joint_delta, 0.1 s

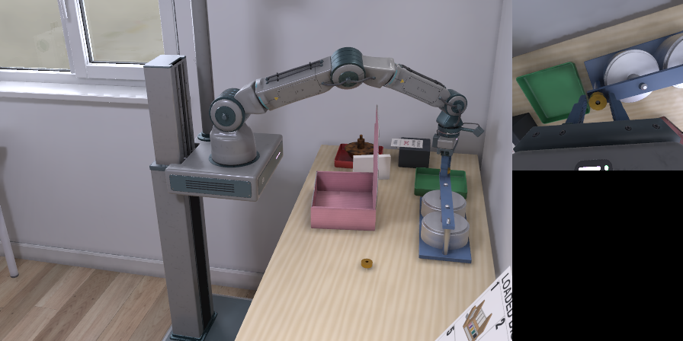R joints -1 64 26 59 -27 62 -144, 718 144 130, 0 -1 -100, -18 -98 1, 41. Torso joints 597. Base. Camera 634 -1629 958, -27 86 -43, 96 27 -5

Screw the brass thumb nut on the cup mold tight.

R500498496503510496529477
